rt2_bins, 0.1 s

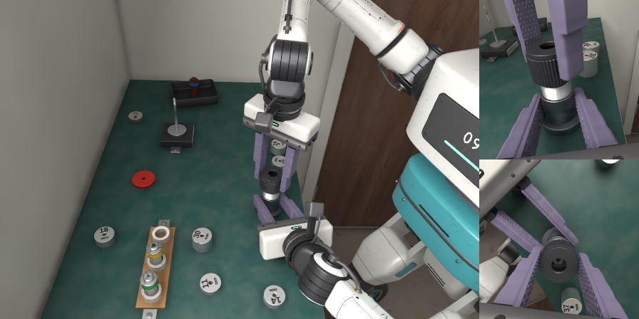R 397 -181 894, 0 0 -100, 58 -82 0, 49. L 397 -180 829, -9 -93 -35, -100 10 0, 42. Base. Camera 657 290 1428, -27 -69 -67, -94 33 4

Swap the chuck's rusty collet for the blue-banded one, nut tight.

0 128 128 125 128 128 128 176 128 128 128 128 128 128 192 128 128 128
